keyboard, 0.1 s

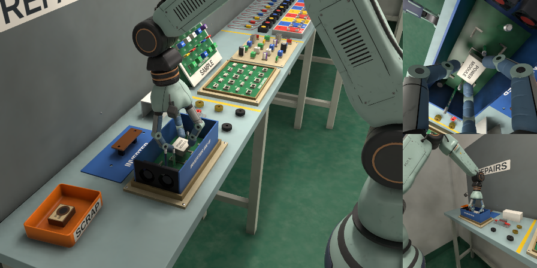R -45 547 814, 18 98 -8, -90 20 38, 43, tips 0 -25 145, 29 14 146, -29 13 146. Base. Camera 613, 0 54 84, 100 0 0

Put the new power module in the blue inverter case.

> f1 x15
